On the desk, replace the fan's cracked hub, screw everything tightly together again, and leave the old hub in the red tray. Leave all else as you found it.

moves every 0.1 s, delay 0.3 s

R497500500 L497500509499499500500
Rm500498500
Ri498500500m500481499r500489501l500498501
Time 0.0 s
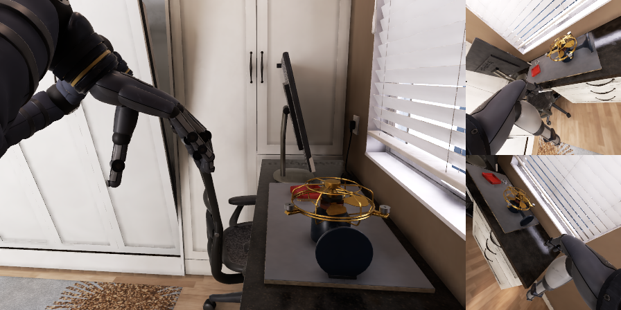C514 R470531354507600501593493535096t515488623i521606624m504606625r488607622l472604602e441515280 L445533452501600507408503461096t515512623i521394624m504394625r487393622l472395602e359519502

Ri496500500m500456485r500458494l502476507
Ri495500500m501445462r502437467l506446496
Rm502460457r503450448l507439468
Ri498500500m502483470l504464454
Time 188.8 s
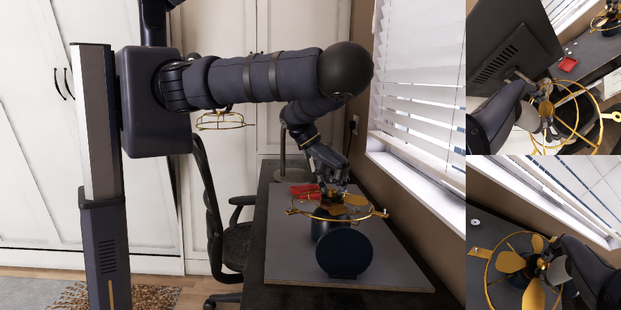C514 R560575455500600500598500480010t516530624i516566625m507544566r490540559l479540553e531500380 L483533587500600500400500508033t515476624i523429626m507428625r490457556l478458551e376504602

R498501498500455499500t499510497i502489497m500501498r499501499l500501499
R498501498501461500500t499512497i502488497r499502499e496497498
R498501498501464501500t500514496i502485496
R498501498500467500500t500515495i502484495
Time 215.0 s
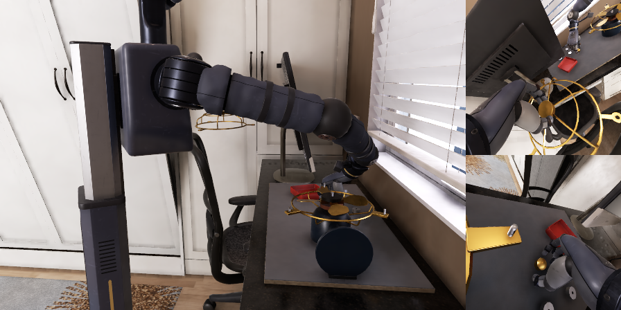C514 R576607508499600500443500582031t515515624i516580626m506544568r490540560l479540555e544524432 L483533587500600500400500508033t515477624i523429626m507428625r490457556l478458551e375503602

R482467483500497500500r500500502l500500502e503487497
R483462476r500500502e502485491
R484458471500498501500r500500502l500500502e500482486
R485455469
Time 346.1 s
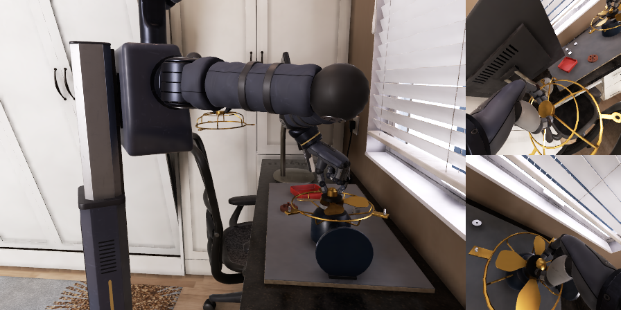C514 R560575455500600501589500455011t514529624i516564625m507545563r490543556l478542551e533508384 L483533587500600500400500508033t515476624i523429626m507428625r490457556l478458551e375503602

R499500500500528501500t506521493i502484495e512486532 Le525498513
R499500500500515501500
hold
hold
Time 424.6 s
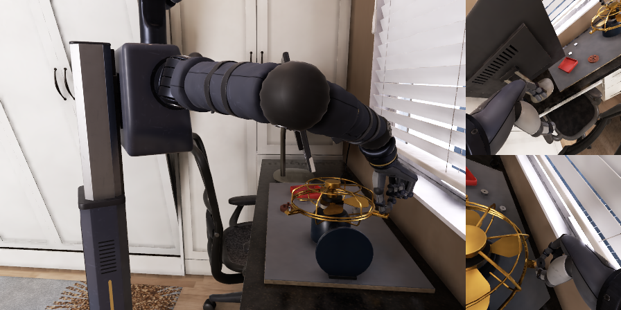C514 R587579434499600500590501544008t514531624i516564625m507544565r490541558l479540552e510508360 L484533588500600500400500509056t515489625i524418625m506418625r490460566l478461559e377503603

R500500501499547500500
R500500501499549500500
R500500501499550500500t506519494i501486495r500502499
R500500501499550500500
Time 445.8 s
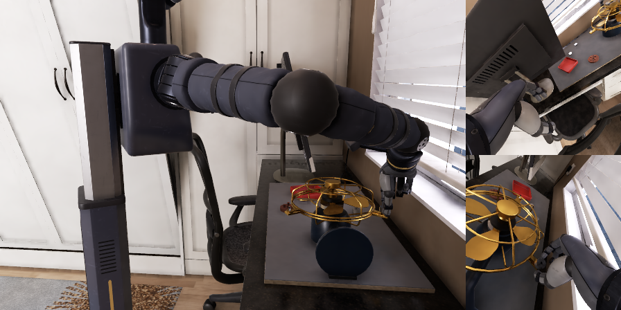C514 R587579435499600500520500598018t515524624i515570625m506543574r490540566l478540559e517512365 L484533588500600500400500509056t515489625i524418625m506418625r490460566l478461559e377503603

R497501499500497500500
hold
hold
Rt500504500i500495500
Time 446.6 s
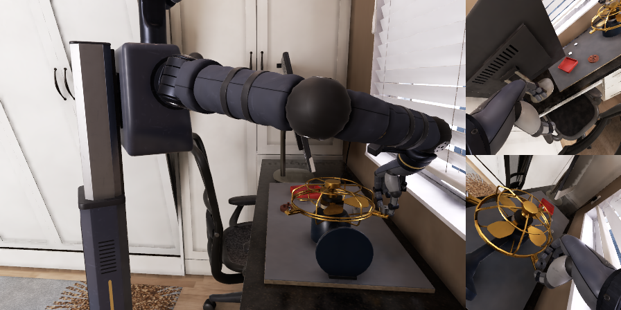C514 R587579435500600500492500600015t515526624i515568626m507543574r490540566l478539559e520513368 L484533588500600500400500509056t515489625i524418625m506418625r490460566l478461559e377503603

R498501499500503500500t501505499i501493498m500500499r500500499
R498501499500511500500t501510497i501487496m500500497r500500497l501501497
R498501499500521500500t501513496i502485495
R498500498500531499500t502513496m500500497r500500497
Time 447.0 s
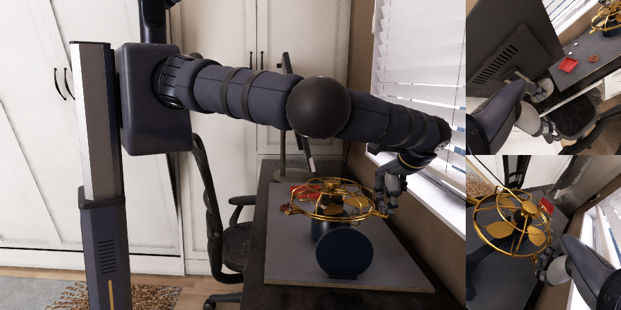C514 R587579435500600500493500600011t515529624i515566626m507543574r490540566l478539559e520513368 L484533588500600500400500509056t515489625i524418625m506418625r490460566l478461559e377503603

R498500498500538499500t503514496i502486496m500500497r500500497l501500498
R498500498500538500500t503516495i502484495m500500497l500500498
R498500499500535500500t504518495i503482494m500500497r500500497l500500498
R498501499499533499500t504518494i503481493m500500497r500500497l500500498
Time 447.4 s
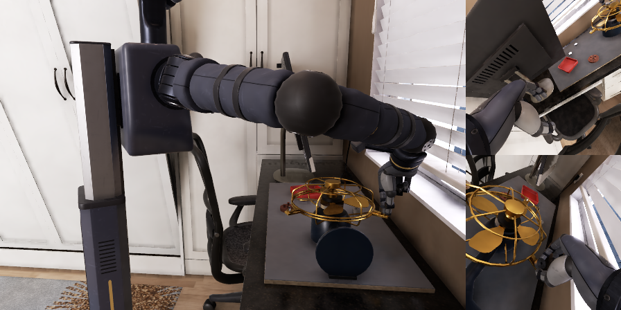C514 R587579435500600500529500596009t514530624i515563625m507543570r490540563l479540556e515511364 L484533588500600500400500509056t515489625i524418625m506418625r490460566l478461559e377503603

R498500500499532499500m500500497l500501498
R498500500500533500500m500500497r500501497l500501498
R498500500500534500500
R498500500499536499500i503482494m500501498l500501499
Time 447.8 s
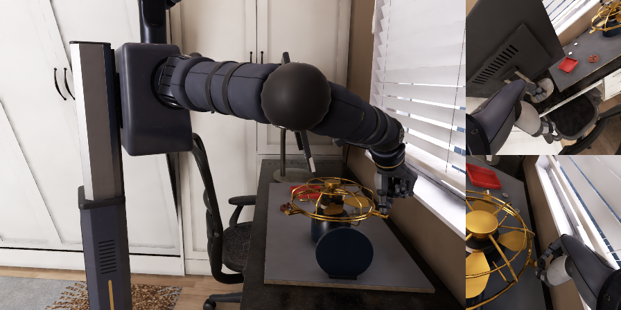C514 R587579434500600500573501568008t514530624i515563625m507544567r491540559l479540554e510509360 L484533588500600500400500509056t515489625i524418625m506418625r490460566l478461559e377503603

R498500500499541499500r499501499l500501499
R499500500500545500500
R499500500500548500500e542518539
R499500500499549500500t507519494r500502499
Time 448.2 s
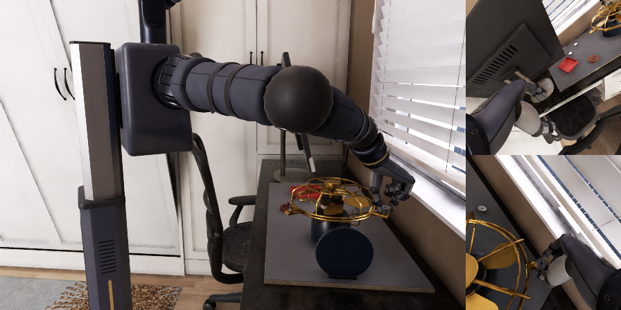C514 R587579434499600500598501522008t513530624i515563625m507544564r491541557l478541552e511509361 L484533588500600500400500509056t515489625i524418625m506418625r490460566l478461559e377503603

R499500500498550500500
R499500499499550500500e542517554
R499500500499550500500
R499500500499546501500
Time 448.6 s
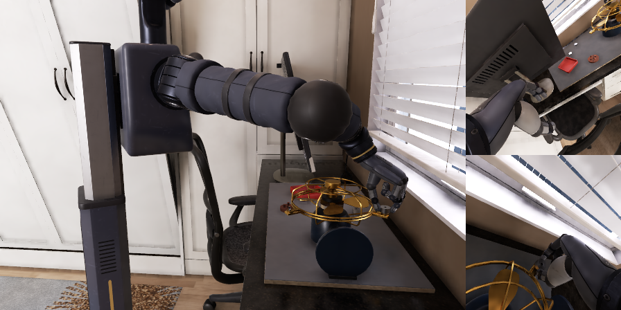C514 R587579434500600501583501445008t512529624i516562625m507545563r490543556l478542551e524516373 L484533588500600500400500509056t515489625i524418625m506418625r490460566l478461559e377503603

R498500500499537501500
R498500500499525501500t508520494i502485495
R498500500500513501500
Rt510519494
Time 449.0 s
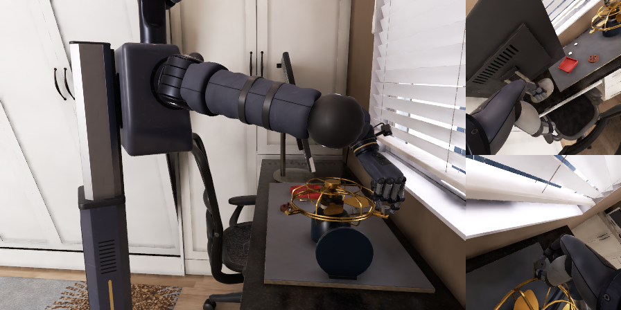C514 R587579434500600500532500405008t512530624i516562625m507545563r490543556l478542551e533521386 L484533588500600500400500509056t515489625i524418625m506418625r490460566l478461559e377503603

hold
Rt510517495i502485495
Rt505511497i501491497
R499500500500500500500t500502500i500498500
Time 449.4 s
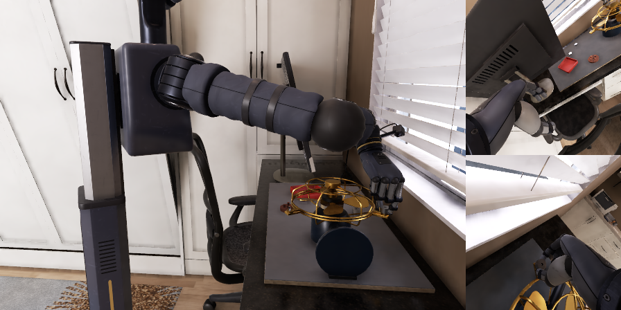C514 R587579434500600500521500402008t512530624i516562625m507545563r490543556l478542551e534522388 L484533588500600500400500509056t515489625i524418625m506418625r490460566l478461559e377503603

R499500500500496500500t499499500i500501500
R498500499500489500500t499498500i500502500
R497500499500481500500t500497500i500503500e505496507
R498501499500471499500t501496500i500505500m500500502r500499501l500499501
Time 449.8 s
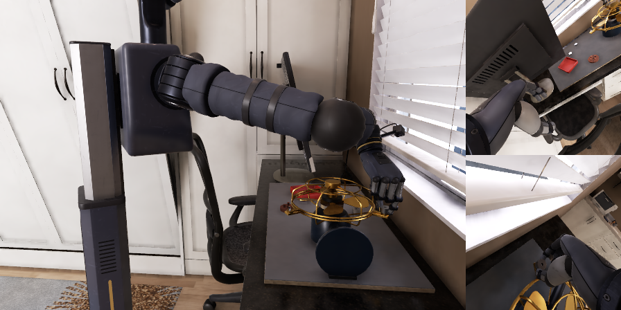C514 R587579435500600500524500403010t512528624i515564625m507545563r490543556l478542551e534522388 L484533588500600500400500509056t515489625i524418625m506418625r490460566l478461559e377503603

R499500499500465499500t502496500m500499506r500499502l500500503
R498501499500462500500i500503500m500498507r500498506l500499503
R498501499500465500500t502499500m499499507r500499504l501498506
R498500499500473500500i500501500m499500505r500499506
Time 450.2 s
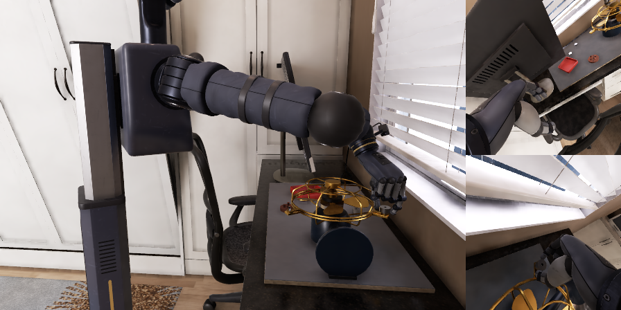C514 R587579435500600500555500416016t512525624i515568625m507544564r490543556l478541552e531519383 L484533588500600500400500509056t515489625i524418625m506418625r490460566l478461559e377503603

R498500499500482500500m500500502r500499505l500500503
R498500500501492500500m500501502r500499503l500500502
R498501500501498500500r500500502
Rr500500501
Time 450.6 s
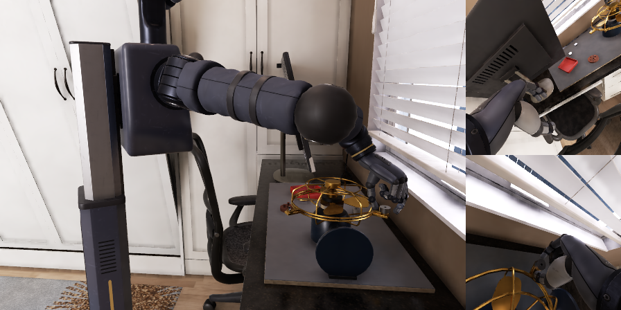C514 R587579434500600499588500452018t514523624i515570625m506543573r490541564l478539558e523515372 L484533588500600500400500509056t515489625i524418625m506418625r490460566l478461559e377503603

hold
Rt501504500i500495500
R499500499
R499500499500501500500t500504500i499495500
Rt500503500i500495500
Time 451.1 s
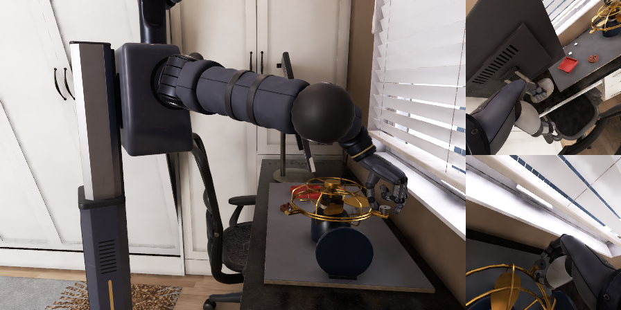C514 R587579435500600500589500454018t515523624i515570625m506544574r490540566l478539559e523515371 L484533588500600500400500509056t515489625i524418625m506418625r490460566l478461559e377503603

R498500500500501499500t500503500
Rt500501500i500498499
R498501499500504500500t501507498i501492497m500500499r500500499l501500499
R499501499500511500500t501514496i502485495m500500497r500500497l501500497
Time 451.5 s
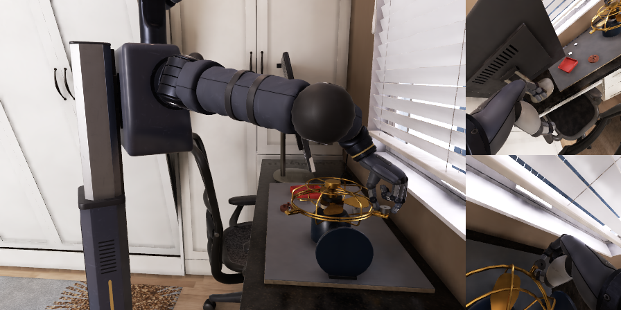C514 R587579435500600500588500453011t515527624i515564626m506544574r490540566l478539559e523515372 L484533588500600500400500509056t515489625i524418625m506418625r490460566l478461559e377503603

R499500500500519500500t502518494i503482494e524508530
R498500500500529500500m500500497r500500497l501500497
R498500500500535500500t504519494i503483494m500500497r500500497
R498500499500537500500t506519494m500500497l500500498
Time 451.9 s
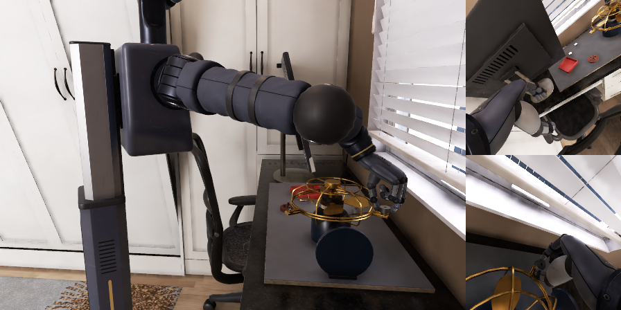C514 R587579434500600500582500443009t514529624i515562625m506544572r490540564l479539557e526516375 L484533588500600500400500509056t515489625i524418625m506418625r490460566l478461559e377503603

R497500499499534501500t509519495m500500497r500500497l500500498
R497500500499528501500e521509539
R497500500500519500500t511519494m500500497r500501497l500501498
R497500500500509500500
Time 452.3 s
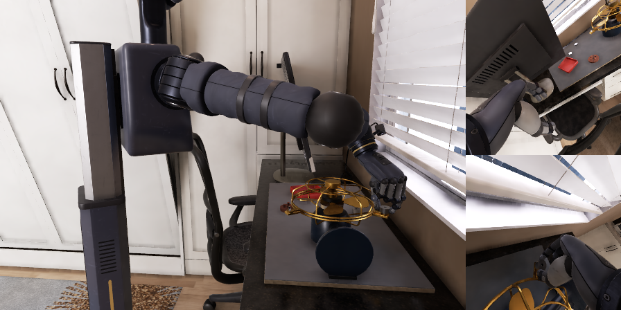C514 R587579435500600501549500413008t509529623i517561625m506544569r490540561l479539555e531519383 L484533588500600500400500509056t515489625i524418625m506418625r490460566l478461559e377503603

Rt513518495m500500497
Ri501484495r499501499l500501499
hold
Rt508511498i500490497m500501499
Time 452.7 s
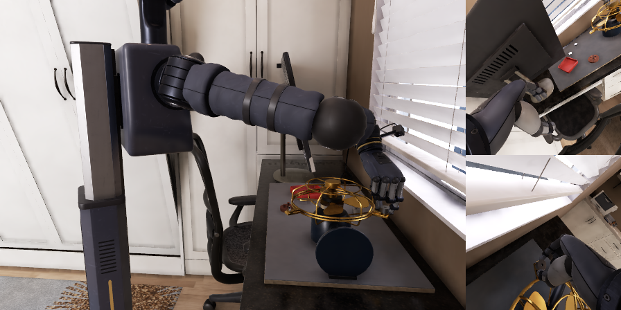C514 R587579434500600500521500402008t509529623i517561625m506544565r491541558l479540552e534521388 L484533588500600500400500509056t515489625i524418625m506418625r490460566l478461559e377503603

Rt501502500i500498499m500500501r501500500l500499500
Rt499499500i500501500l500499501
Rt500498500i500502500
Rt500496500i500503500r500499500
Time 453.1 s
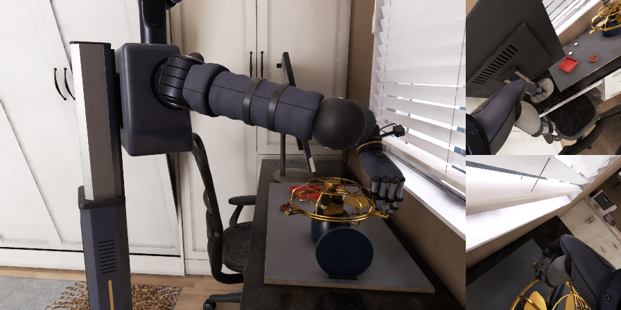C514 R587579434500600499521500402009t510529624i517562625m506544563r490542557l478541552e534521389 L484533588500600500400500509056t515489625i524418625m506418625r490460566l478461559e377503603

Rt502494500i500506500m500500501r500499502l501500501
Rt503495500i499508499m500499505r499499504l501499502
Rt504497500i498506500m500500506l501499505
Rt504499500m500500506r499501505
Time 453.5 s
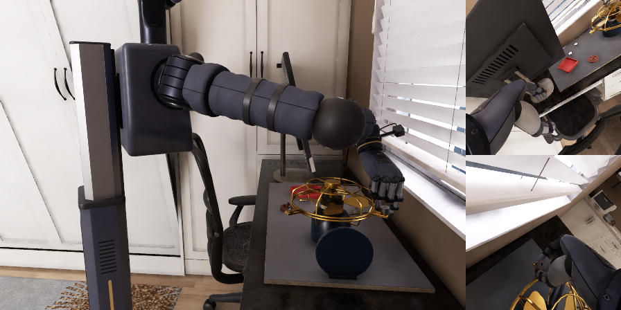C514 R587579434499600500521500402013t509526624i517565626m506544565r491541557l478540552e534521389 L484533588500600500400500509056t515489625i524418625m506418625r490460566l478461559e377503603

Rm500500505r500501504l500500503
Rr500500504l500500502
Rr500500502l500500502
R499499499
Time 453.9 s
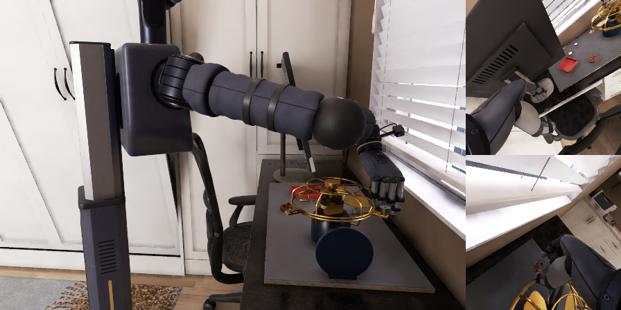C514 R587579435499600500521500402021t513522624i515573625m506544571r490540562l479539557e534521389 L484533588500600500400500509056t515489625i524418625m506418625r490460566l478461559e377503603

R498494499r500500501
R498488501501499499500e511493518
R498484504500495499500e512485517
R500481508500490500500e513484519
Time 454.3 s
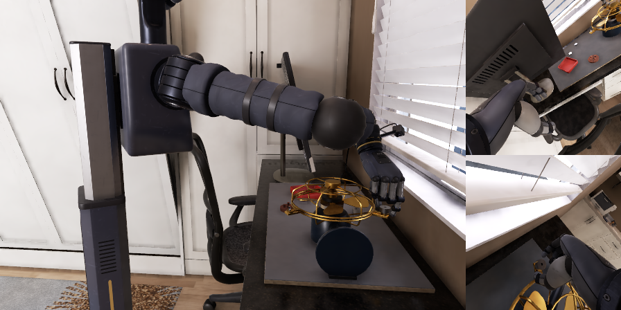C514 R587579434499600500521500402021t514522624i515573625m506543574r490541565l479539559e534521389 L484533588500600500400500509056t515489625i524418625m506418625r490460566l478461559e377503603

R500481513500483500500t501500501e512487519
R501483519500476500500e510491517
R501488523500470500500e510495518
R501492526500467500500e509497516
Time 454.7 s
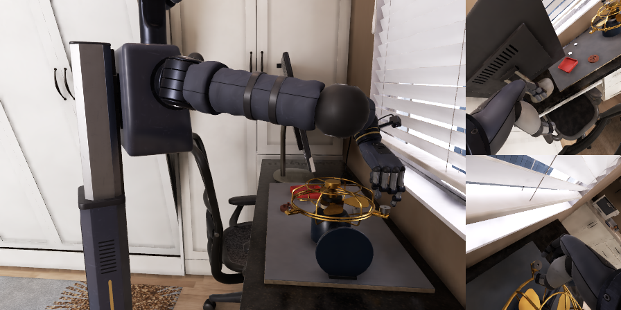C514 R587572436500600500529500404021t514522624i515573625m506543574r490541566l479539559e535515388 L484533588500600500400500509056t515489625i524418625m506418625r490460566l478461559e377503603

R502497527500466500500e508498514
R502499528500465500500e507502513
R502500528501465500500e506506512
R501501527501465500500
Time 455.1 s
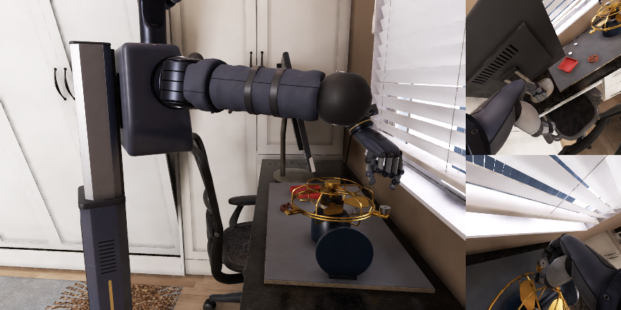C514 R588566446500600500566500425021t515522625i515573625m506543574r490541566l479539559e535510388 L484533588500600500400500509056t515489625i524418625m506418625r490460566l478461559e377503603

R501502526500465500500
R501505526500466500500
R502511526501467500500
R502516526501467500500
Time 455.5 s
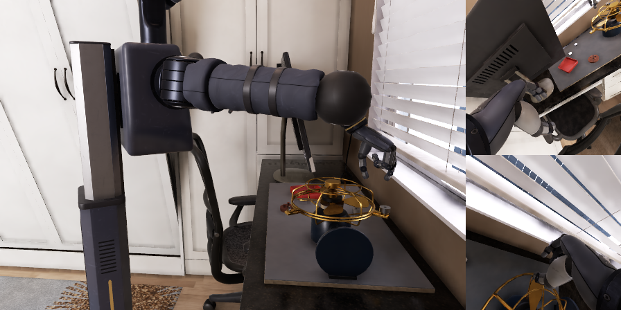C514 R590566459500600500595500469021t515522625i515573625m506543574r490541566l479539559e535510386 L484533588500600500400500509056t515489625i524418625m506418625r490460566l478461559e377503603

R501522525501468500500e511508521
R501526524501468500500
R502526523501469500500
R500527524501469500500
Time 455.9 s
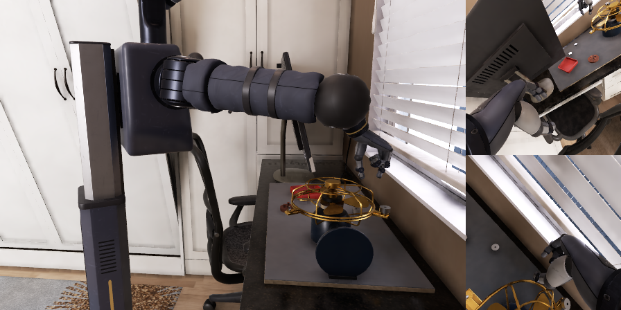C514 R591570471500600499598500520021t515522625i515573625m506543574r490541566l479539559e534512386 L484533588500600500400500509056t515489625i524418625m506418625r490460566l478461559e377503603

R500528524501469500500
R500527524500470501500
R500526523500470500500
R500525523501470499500
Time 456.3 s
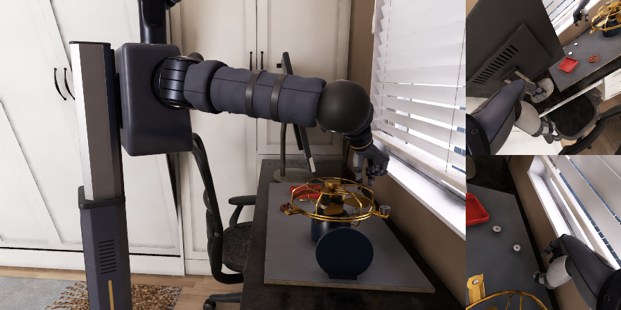C514 R592582483500600500573500568021t515522625i515573625m506543574r490541566l479539559e537516392 L484533588500600500400500509056t515489625i524418625m506418625r490460566l478461559e377503603

R501522520500473499500
R499518518500477500500
R495514516500481500500
R493510513501485499500
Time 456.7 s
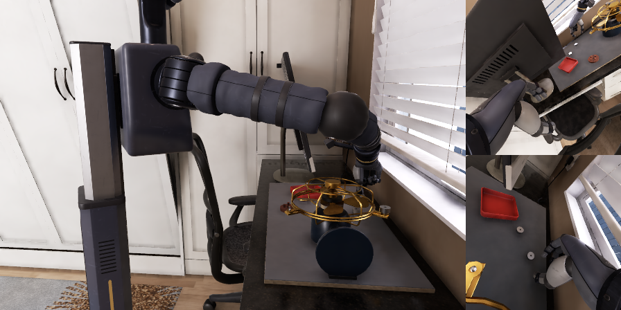C514 R594592492500600500541500591021t515522625i515573625m506543574r490541566l479539559e540520401 L484533588500600500400500509056t515489625i524418625m506418625r490460566l478461559e377503603

R494505509501489499500
R493502506500493499500
R492499505500496500500
hold
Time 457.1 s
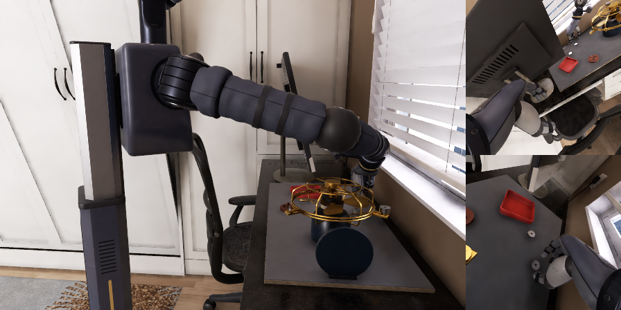C514 R594599499499600500513500599021t515522625i515573625m506543574r490541566l479539559e541528412 L484533588500600500400500509056t515489625i524418625m506418625r490460566l478461559e377503603

hold
hold
hold
hold
